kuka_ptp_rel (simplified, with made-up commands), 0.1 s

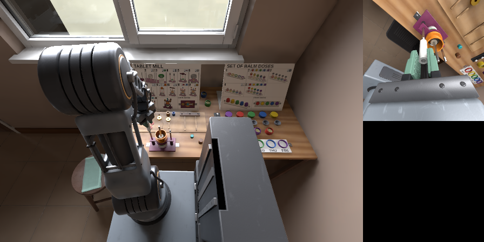R joints 81 9 133 0 37 -46, 112 -317 962, 0 0 -100, -57 -82 0, 17. Torso joints 529. Base. Head -89 54. Camera -59 93 1547, 1 -58 -81, -100 -2 0

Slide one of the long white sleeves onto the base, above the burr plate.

PTP_REL {A1 0.00, A2 0.34, A3 0.04, A4 0.00, A5 -0.39, A6 0.00}
GRIP(10.0)
